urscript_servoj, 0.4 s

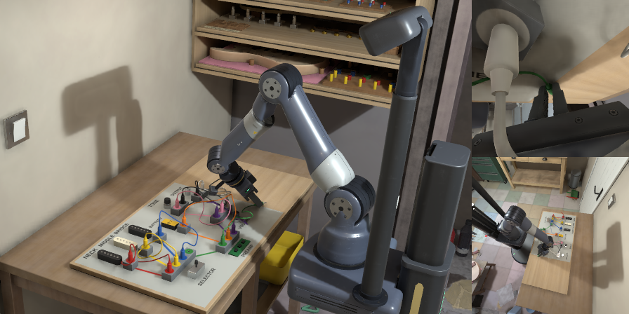R joints 7 46 96 145 -67 145, 392 -158 35, -40 -49 -77, 77 -64 0, 11. Torso joints 508. Base. Camera -272 1505 1035, 37 -82 -43, -90 -43 5
servoj([0.1161, 0.7948, 1.6772, 2.5242, -1.1674, 2.5390])
rq_move(230)
set_torso([0.508])
set_base([0.000, 0.000, 0.0000])

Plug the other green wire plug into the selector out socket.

servoj([0.1160, 0.6524, 1.6661, 2.5542, -1.2921, 2.4469])
rq_move(255)
set_base([0.000, 0.000, -0.0003])
